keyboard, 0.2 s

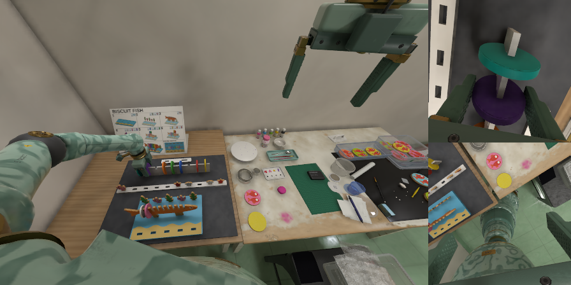R 200 126 249, 0 100 0, 96 0 -26, 110. L -356 651 436, 0 100 0, -8 0 100, 57. Base. Camera 720, 0 71 70, 100 0 0

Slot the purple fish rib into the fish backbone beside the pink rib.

L> x3
